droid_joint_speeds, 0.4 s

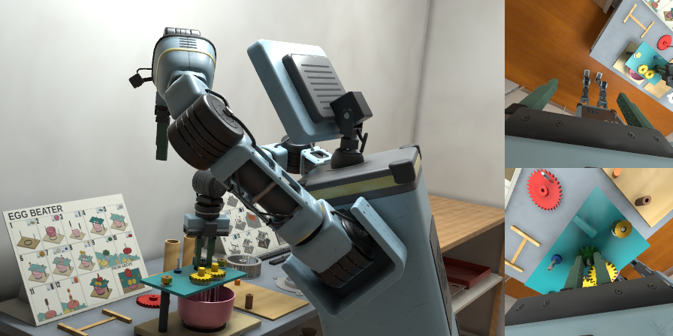R joints 128 48 -115 112 98 -76 116, 449 -234 990, 0 0 -100, -83 -56 0, 20. L joints 152 31 -90 88 -52 112 -116, 406 161 1332, 0 0 -100, 0 -100 0, 110. Torso joints 464. Base. Camera -104 1510 1544, 24 -96 -16, -96 -26 9

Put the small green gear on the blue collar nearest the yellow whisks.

[-0.01, 0.00, 0.00, 0.00, -0.01, 0.00, -0.02, 0.73, 0.00, 0.00, 0.00, 0.00, 0.00, 0.00, 0.00, 0.00, 0.000, 0.000, 0.000, 0.000]
